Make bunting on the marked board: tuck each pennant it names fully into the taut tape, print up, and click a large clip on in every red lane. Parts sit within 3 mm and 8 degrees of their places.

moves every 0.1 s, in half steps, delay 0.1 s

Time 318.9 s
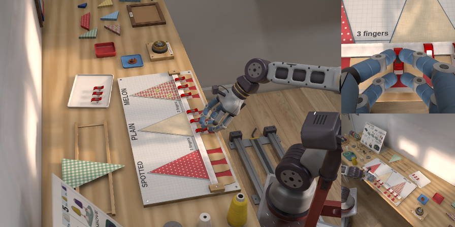C541 R532754527439579488480499598000t518492647i518507647m482509647r482492647e648690483

R490502497t500504500m500495500
R490500497t500503498i500494497m500495498r500506497
R489500499t500505498i500492497m500494498r500508497
R489500499m500494497
R490500497i500493497r500507497
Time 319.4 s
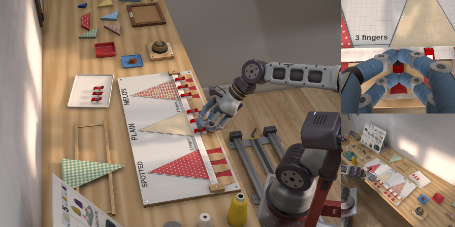C541 R530755527439579488480499598000t518494647i518506647m482507647r482495647e647690485

R490500497
R488500497
R486498498499500502500i500493497
R484494497t500504498m500495498r500505498
R500500500500500500500i500494497r500505498
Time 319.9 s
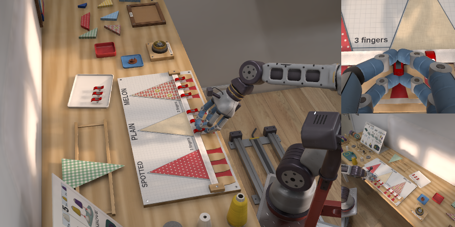C541 R528755526440579488480500598000t518494647i518506647m482507646r482495647e646689487

hold
Rt500503498m500495498
Rr500505498
hold
Rr500504498
R502496501t500503499i500496498m500496498r500503498
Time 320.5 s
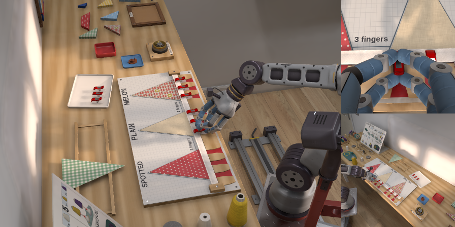C541 R529755526440579488480499598000t518493646i518506647m482508647r482495647e646689487

R513490502t500497499i500502499m500502499r500497499
R514478507t500489500i500511500m500510500r500488500
R492458516t500486500i500516500m500514500r500484500
R462452528500502500500
R431470542i500508500r500492500
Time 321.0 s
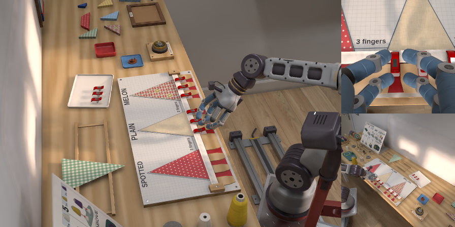C541 R527748530440579488480499598022t518480646i518518647m482519646r482482646e644688487

R411490553501504498500m500502500r500497500
R404500556501504498500
R404500556500506500500
R404500556500506500500t500501500i500499500r500501500
R404500556500506500500m500499500
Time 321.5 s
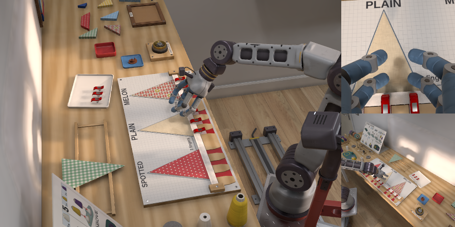C541 R502746544441580491484500599027t518479646i518521647m482521646r482479646e619681503

R404500556500506500500
R404500556500506500500
R404500556500506500500
R404500556502506501500
R404500556502506501500
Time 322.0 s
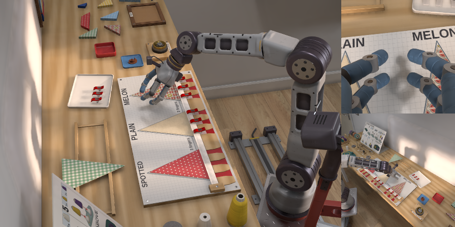C541 R476746560442581494489500599025t518480646i518520647m482520646r482480646e594682517

R404498556500506500500
R404500556500506500500
R404500556500506500500
R404500556
R406502557502504501500
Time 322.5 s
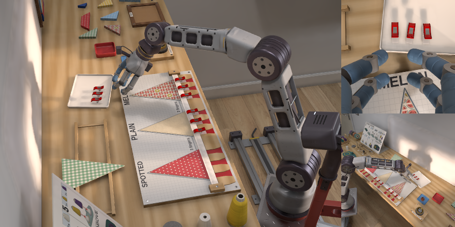C541 R453746573442582496494500600025t518480646i518520647m482520646r482480646e574689528

R410506554
R420506546
R442506534
R466504521
R484502510
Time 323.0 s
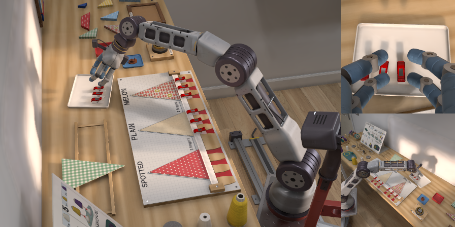C541 R433748586442582497495500600025t518480646i518520647m482520646r482480646e551705541

hold
hold
hold
R500506500t500502500i500498500m500499500r500502500
R500514500500502500500t500504500i500495500m500496500r500505500
R501526498t500504500
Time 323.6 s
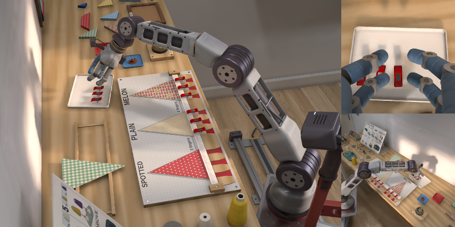C541 R432749586442581498495500600023t518481646i518520647m482520646r482480646e550705541

R501532498500502500500t500504500i500495500m500496500r500505500
R500528500t500504500i500495500m500496500r500505500
R500518500500502500500t500504500i500495500m500496500r500505500
R500510500t500504500i500495500m500496500r500505500
Rt500504500i500495500m500496500r500505500
